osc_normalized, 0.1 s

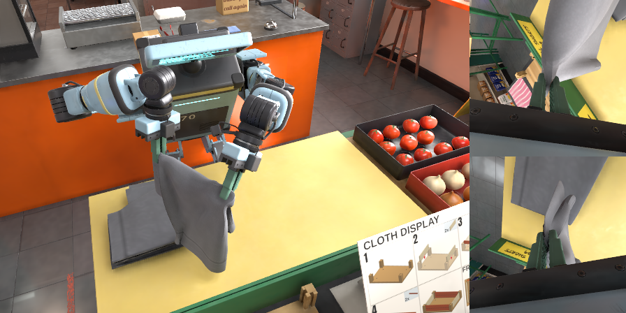R 537 -179 1105, 13 -17 -98, -56 80 -21, 6. L 720 -42 1096, 37 -51 -77, -44 64 -63, 8. Base. Camera 1297 -181 1702, -74 21 -64, 29 96 -3

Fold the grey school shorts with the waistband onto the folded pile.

[0.000, 0.000, 0.000, 0.000, 0.000, 0.000, 0.90, 0.000, 0.000, 0.000, 0.000, 0.000, 0.000, 0.93, -0.001, 0.026, -0.099]
